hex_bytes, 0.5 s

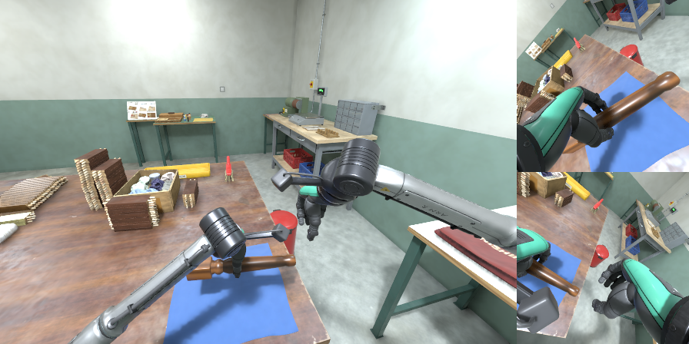R 114 302 352, 0 100 0, -9 0 100, 34, tips 15 22 124, 21 71 125, 4 71 125, -12 72 122, -28 74 109. L -50 419 350, 1 100 -1, 10 -1 -100, 29, tips 15 -22 124, 24 -66 125, 6 -67 125, -10 -43 56, -22 -42 51. Base. Head -5 20. Camera 572, 0 42 91, 100 -1 0

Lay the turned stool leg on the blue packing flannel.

800800800800800800A58800800800800800800800800800800800800800800800800800800800800800D95800800800800800800800800800800800800800800800A206DF94D800800
